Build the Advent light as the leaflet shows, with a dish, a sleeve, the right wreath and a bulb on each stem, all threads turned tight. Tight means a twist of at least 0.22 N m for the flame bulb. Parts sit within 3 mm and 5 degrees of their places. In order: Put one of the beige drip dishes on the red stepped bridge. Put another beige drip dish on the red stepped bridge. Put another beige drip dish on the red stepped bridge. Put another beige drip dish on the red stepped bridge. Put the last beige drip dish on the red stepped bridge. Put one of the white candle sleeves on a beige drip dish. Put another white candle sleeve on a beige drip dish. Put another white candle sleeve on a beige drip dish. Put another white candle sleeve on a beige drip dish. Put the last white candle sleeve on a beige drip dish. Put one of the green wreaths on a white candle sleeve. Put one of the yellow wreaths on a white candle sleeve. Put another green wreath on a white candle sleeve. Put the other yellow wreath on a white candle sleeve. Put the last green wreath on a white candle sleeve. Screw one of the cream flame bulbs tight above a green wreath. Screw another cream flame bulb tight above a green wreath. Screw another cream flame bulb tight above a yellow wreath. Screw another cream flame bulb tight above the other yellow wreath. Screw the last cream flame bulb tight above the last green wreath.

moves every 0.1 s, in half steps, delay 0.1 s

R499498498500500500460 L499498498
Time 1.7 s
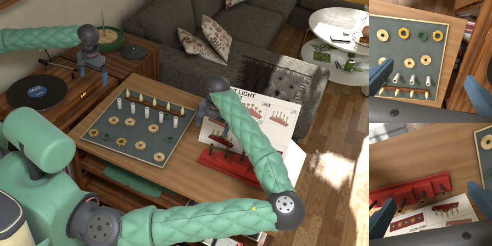C543 R544766526500600500413500550110e585731408 L419753583500600500413500550110e296725588

R489508502500504500460 L494500511
R475524508500510500460 L485504532
R456544517500516500467 L473508558
R442560524500524500500 L465510581
R431572528500528500500e499500559 L460512594e480526499
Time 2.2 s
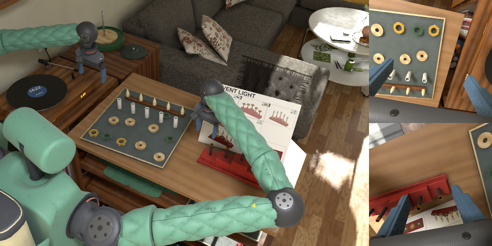C543 R537774529500600500418500558064e586731411 L415755593500600500413500550110e293727587

R429574528500528500500e496500565 L459514596e483522499
R427574526502528499500e494504569 L459512596e487522501
R429578528502530499500e494508575 L459512599e491522502
R433576527501528502500e493512578 L461512598e500516503
R431576528501528502500e490514580 L461512598
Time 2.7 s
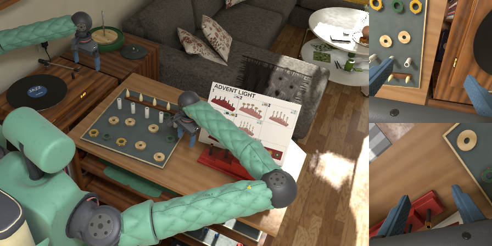C543 R518795537501600500438501578064e584731428 L405759620500600499413500550110e287734586

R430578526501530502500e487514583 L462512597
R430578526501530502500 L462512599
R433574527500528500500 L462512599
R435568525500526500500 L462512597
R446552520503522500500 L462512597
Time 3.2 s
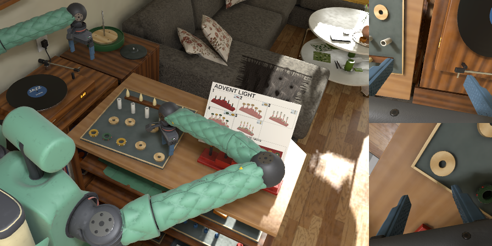C543 R499817545500600499461501592064e581735450 L394764648500600499413501550110e286738587

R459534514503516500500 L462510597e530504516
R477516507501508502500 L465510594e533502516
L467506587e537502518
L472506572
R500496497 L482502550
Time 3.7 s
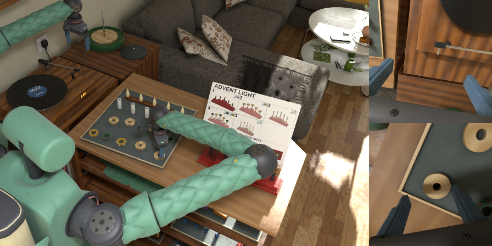C543 R492824548500600500470500596064e577738460 L383768676500600499413501550110e293739590

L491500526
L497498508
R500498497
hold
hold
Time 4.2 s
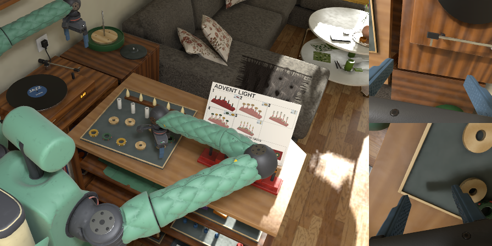C543 R492824548500600500470500595064e577738460 L381769680500600500413500550110e294739591

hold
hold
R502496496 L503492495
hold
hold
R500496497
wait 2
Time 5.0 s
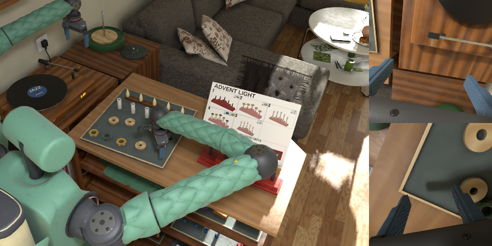C543 R492824548500600500470500595064e578738460 L382768679500600500413500550110e294739591

R501496510500506500500
R503494524500510500500e487496527
R503490543500516500500
R504488560502522499500
R504494565502524499500
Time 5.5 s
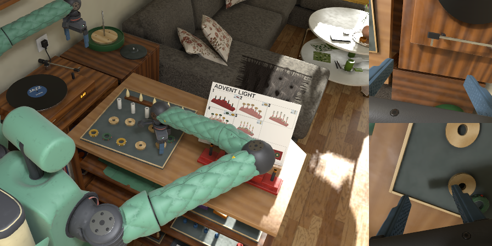C543 R492822557500600500482500598064e574736466 L382768679500600500413500550110e294739591

R504502560500522500500
R504506544500518500500
R502508527503512500500
R501504513503506500500 L500494494
hold
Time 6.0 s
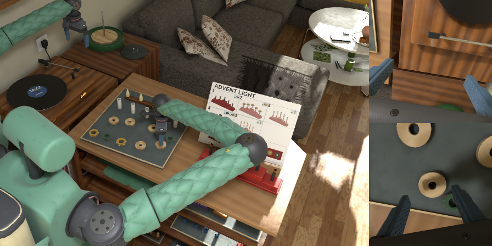C543 R493824568500600500496500600064e571738473 L382768679500600500413500550110e294739591

hold
hold
R502514499e493512517
R502532499e495520518
R502538496e496524517
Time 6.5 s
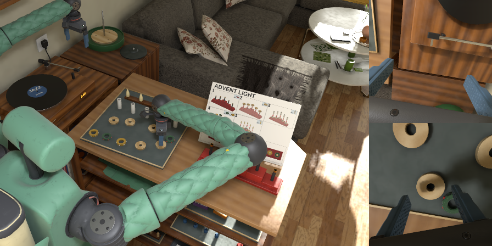C543 R493828569500600500496500600064e571739474 L382768679500600500413500550110e294739591

R502536496
R500530497
R499520498
R500510497
hold
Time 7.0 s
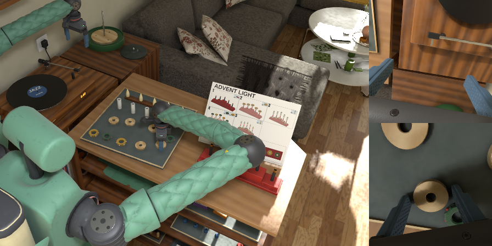C543 R493835569500600500496500600064e571742476 L382768679500600500413500550110e294739591

hold
R500498497500500500477
hold
hold
R500496500
hold
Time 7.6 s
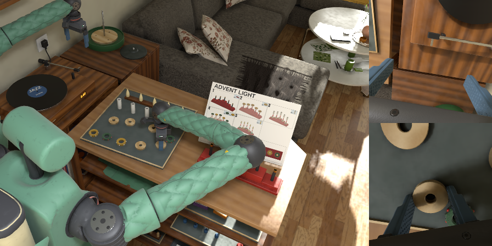C543 R493835568500600500496500600050e571743476 L382768679500600500413500550110e294739591

hold
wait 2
R502476496500502500500
R508454493500504500500
R528438486500508500500
R551432477500510500500e519476454
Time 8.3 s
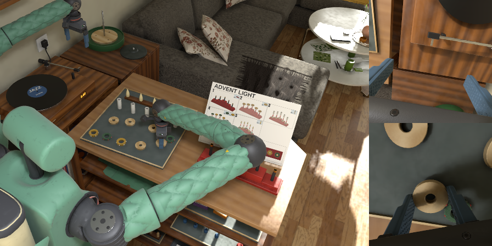C543 R494829568500600500498500600050e572739472 L382768679500600500413500550110e294739591

R572438467500510500500e525478438
R583446462500510500500e527488431
R586452462500510500500e528496428
R588452461498510501500e523496432
R588452461500510500500
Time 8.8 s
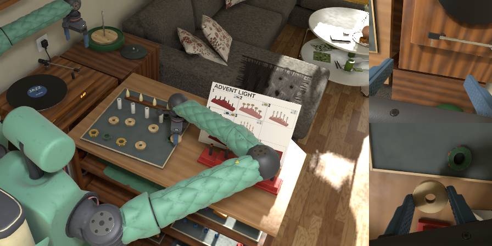C543 R513815560500600500507500600050e579735454 L382768679500600500413500550110e294739591

R586452459499510498500
R585452460499510498500
R586452462500510500500e511496440
R589454462500510500500
R589458459499510498500
